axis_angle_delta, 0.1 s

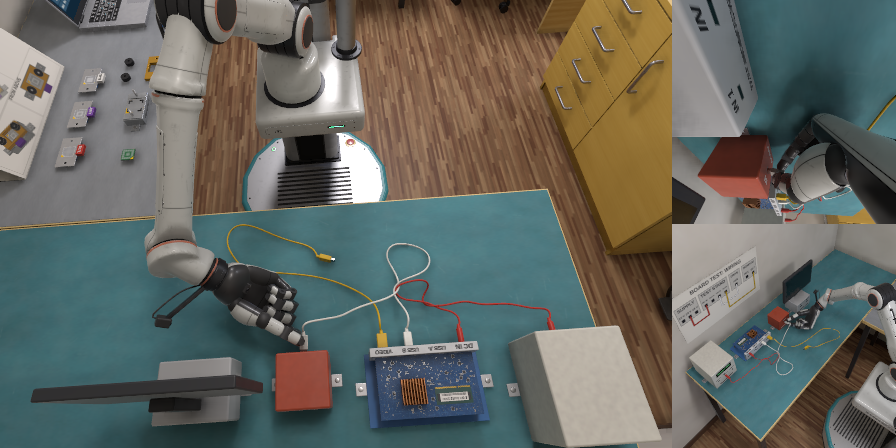R 747 -11 57, 61 79 -5, -22 10 -97, 0, tips 23 56 176, 23 81 177, 9 64 89, -15 62 79, -31 59 72. Base. Camera 885 90 841, -44 -1 -90, 7 100 -4

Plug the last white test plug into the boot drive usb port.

position: 0.2 0.1 0.0; rotation: -0.02 -0.67 -0.74 0.1; thumb: 0.3 1.7 -0.6; index: 0.3 -1.9 -0.7; middle: 0.0 0.0 0.1; ring: 0.0 0.0 -0.1; little: 0.0 0.1 0.0
base: 0.0 0.0 0.0
